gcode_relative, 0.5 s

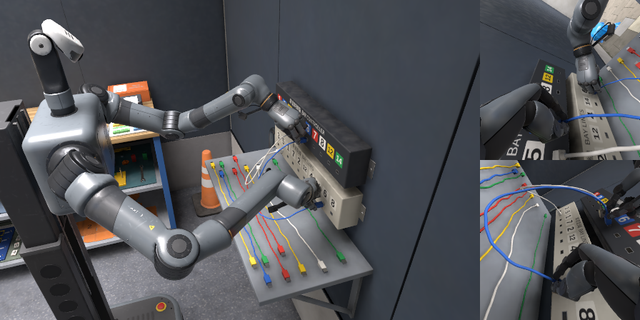R 718 -185 121, 50 0 -86, 32 93 19, 0, tips 17 35 124, 24 55 125, 6 44 74, -13 40 66. L 717 -36 282, 50 0 -87, -33 93 -19, 0, tips 17 -34 124, 24 -54 125, 6 -44 75, -13 -40 67. Base. Camera 276 -961 870, 21 81 -55, 96 -28 -4

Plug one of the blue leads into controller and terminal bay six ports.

T1 G91 G1 X6.1 Y0.2 Z6.1 A0.1 B-0.3 C0.1 S0.3
T1 M100 (thumb) 0.4 13.8 -5.4
T1 M100 (index) -1.4 -9.0 -4.7
T1 M100 (middle) 0.0 0.1 -3.4
T1 M100 (ring) 0.3 0.2 -2.2
T2 G91 G1 X5.2 Y0.8 Z6.9 A0.0 B-0.2 C0.0 S0.0
T2 M100 (thumb) 1.0 -10.3 -4.1
T2 M100 (index) -1.5 10.0 -5.1
T2 M100 (middle) 0.0 -0.4 -3.3
T2 M100 (ring) 0.2 0.2 -2.9
M100 (base) -0.8 0.0 -0.1
